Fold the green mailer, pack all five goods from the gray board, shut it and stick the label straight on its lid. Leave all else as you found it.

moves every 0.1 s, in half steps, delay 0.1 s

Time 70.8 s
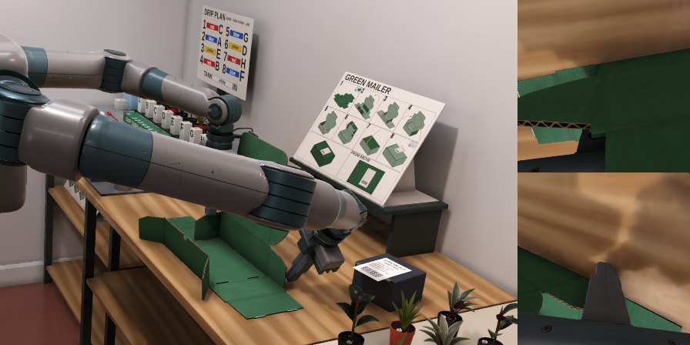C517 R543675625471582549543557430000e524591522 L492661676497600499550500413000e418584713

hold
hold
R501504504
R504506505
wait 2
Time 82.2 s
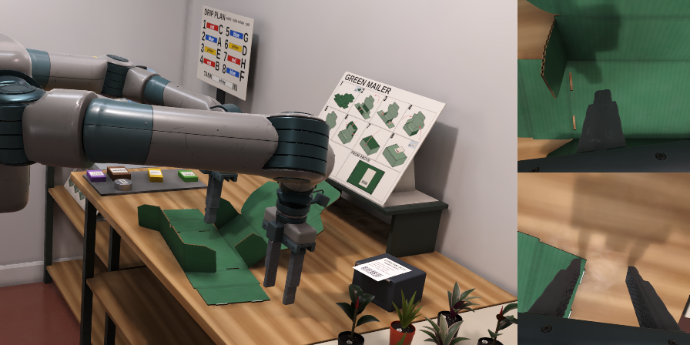C517 R534671595497600504553505415064e526569515 L492666676495600498550500413000e418587713

hold
L498498501
hold
hold
R497456499 L497458499
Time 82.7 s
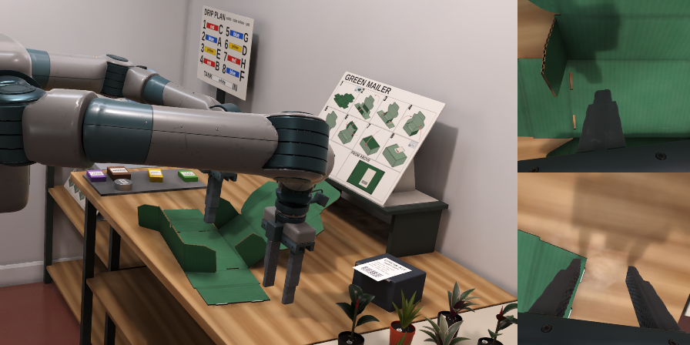C517 R534671595497600504553505415064e526569514 L492666676495600498550500413000e418586713

R496414501500500500496 L501422502
R488382510502502499500 L515402520501504496500
R476382522503504501490 L530414543502508493500
R454416552506506505500e496460528 L552444572505514490500e509466495
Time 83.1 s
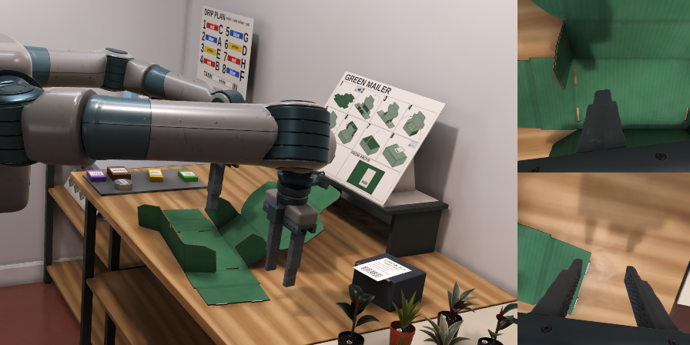C517 R534659595498600505553506415050e525564513 L493656677496600498549500413000e418582714

R434454584510508505490e500480552 L568468590507516487500
R419484603511508507500e501494575 L579486603508520487500
R410498613513510507490 L576492602508520485500
R407500616515510508500 L555494575
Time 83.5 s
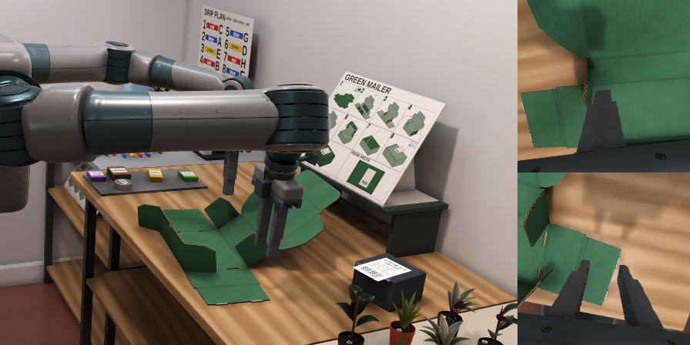C517 R524651608495599510549511413030e525558518 L503650691502600501541500409000e419578713

R406502614515512508489 L530494543
R406500614515512508500
R406500614515512508490e490514589
R408502613515510508500e486512595
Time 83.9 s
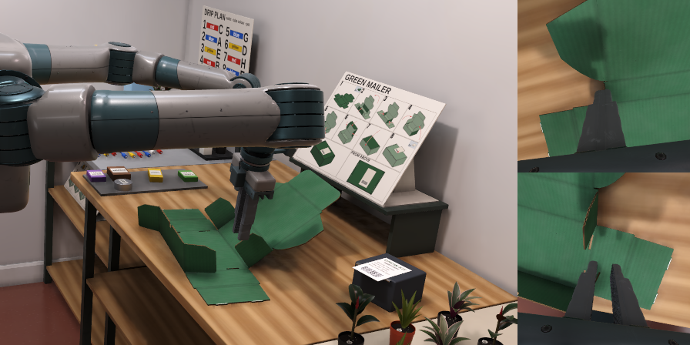C517 R510652626492598517543519412009e525560531 L509650698506600502537500407000e421578712

R410504614514510506491e483516593
R414510611514510506500e481524592
R419522601514510506500e480536588
R439552572e484550568
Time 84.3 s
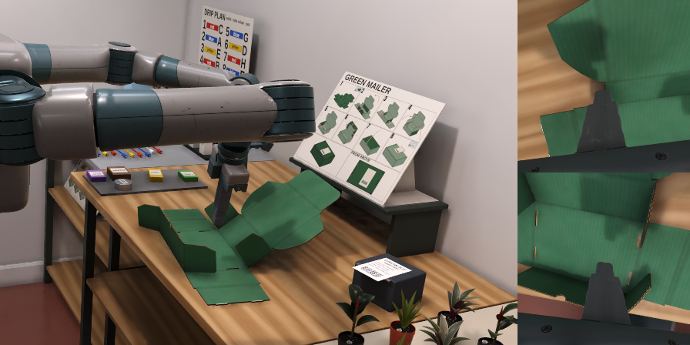C517 R496653644490596525537527411000e522562546 L509650699506600502537500407000e421578712

R463580541e489560545
R484600516504502501500
R495604504
R496594501
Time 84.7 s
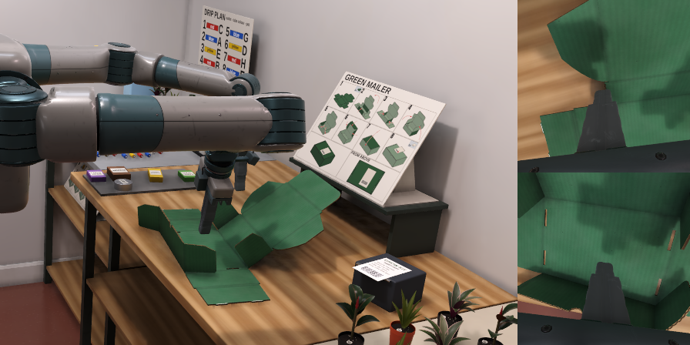C517 R490665651489595528534530411000e520569555 L509650699506600502537500407000e421578712

R498580501
R496570501
R498562501
R498544501
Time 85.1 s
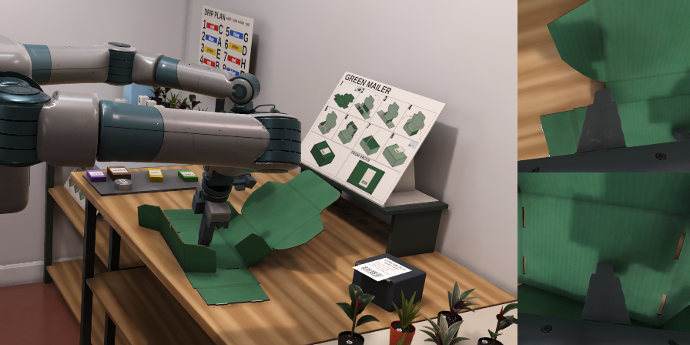C517 R490678652489595529534531411000e519579557 L509650699506600503537500407000e421578712

L499500498
hold
hold
hold
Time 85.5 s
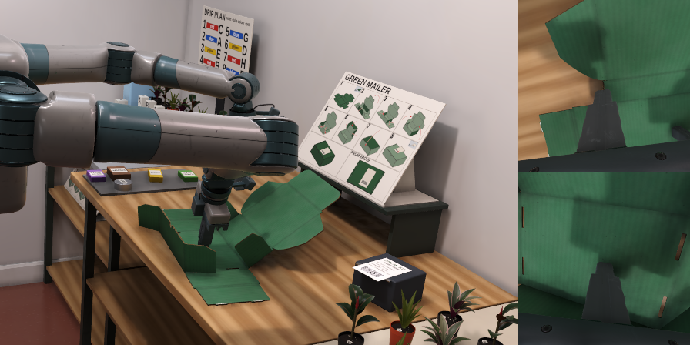C517 R490678652489595530534532412000e519580557 L509650698507600503537500407000e421578712

hold
hold
hold
L503500503
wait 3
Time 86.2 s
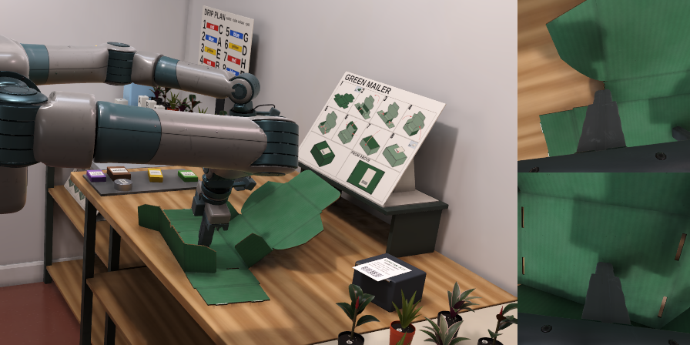C517 R490678652489595530534532412000e519581557 L509650698506600503537500407000e421578711

hold
L501536504
L499566504
L485570500499502498500
L470546493501502496500e472522517
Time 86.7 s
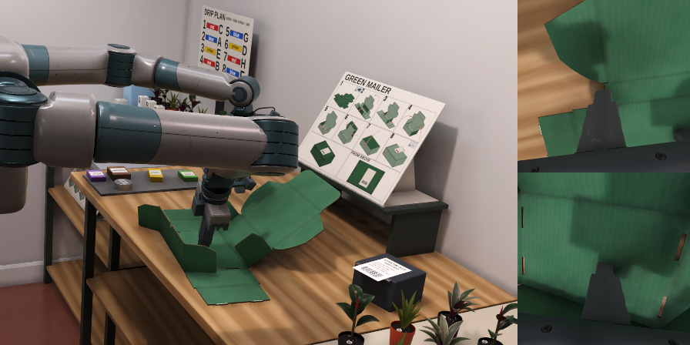C517 R490678652489595530534532412000e519581557 L509653699506600503537500407000e421580711

L453514485503500495500e455502529
L441498481503500495500e448492533
L436496476
L436500476
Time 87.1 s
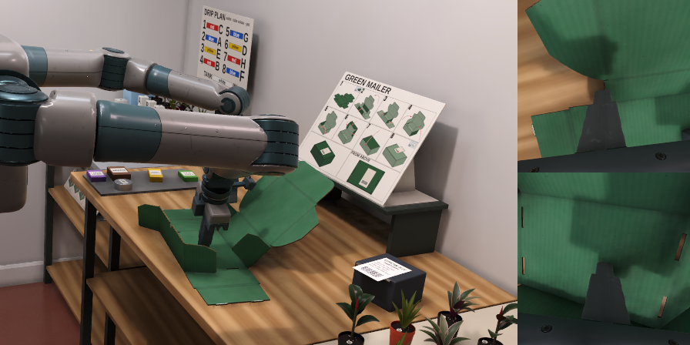C517 R490678652489595530534532412000e519580557 L504658697509600504536500407000e416582715

L438508476497500505500
L440514475493500513500
L446518475490500522500
L453520477488500527500
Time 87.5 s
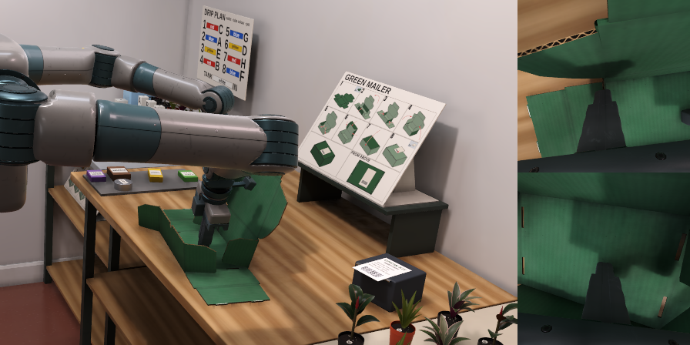C517 R490678652489595530534532412000e519580557 L494659693508600504536500407000e409582719

L468532485491500524500
L481542491
L491544497
hold
